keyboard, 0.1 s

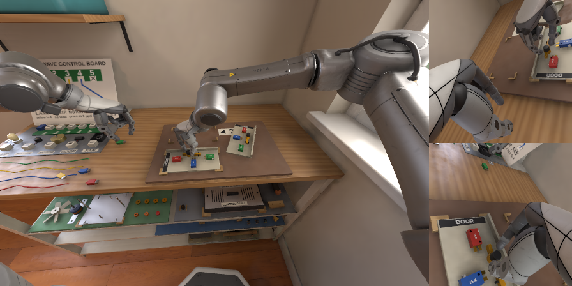R -97 369 376, 0 100 0, -73 1 68, 11, tips 15 31 134, 17 70 136, 6 46 79, -11 43 71. L -305 296 378, 0 100 0, -68 0 -73, 15, tips 15 -28 134, 16 -73 135, 7 -47 80, -11 -43 71. Camera 416, 0 66 75, 100 0 0

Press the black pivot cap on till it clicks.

L> x1
